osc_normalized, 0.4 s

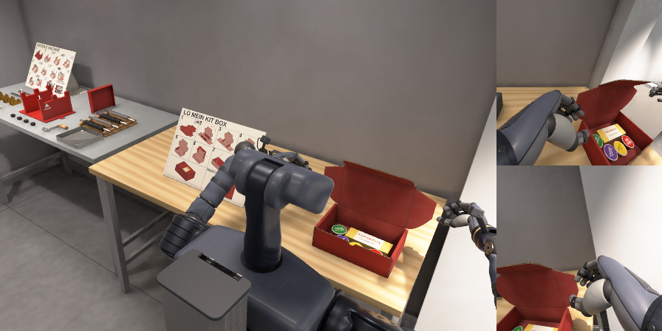R 648 -226 1027, 30 80 -52, 93 -14 33, 25, tips 15 27 124, 21 67 125, 4 67 125, -12 68 122, -28 70 109. L 618 214 998, 3 -83 -56, -98 8 -17, 26, tips 15 -26 124, 21 -67 125, 4 -67 125, -12 -67 122, -28 -70 109. Base. Camera -426 -312 1696, 70 51 -50, 60 -80 2

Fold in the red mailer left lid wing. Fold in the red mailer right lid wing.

[0.269, 0.024, -0.088, 0.340, 0.277, 0.109, 0.46, 0.000, 0.000, 0.000, 0.000, 0.000, 0.000, 0.000, 0.000, 0.000, 0.000, 0.000, 0.000, 0.000, 0.000, 0.000, 0.289, -0.011, 0.019, -0.340, 0.154, 0.217, 0.46, 0.000, 0.000, 0.000, 0.000, 0.000, 0.000, 0.000, 0.000, 0.000, 0.000, 0.000, 0.000, 0.000, 0.000, 0.000, 0.000, 0.000, 0.000]
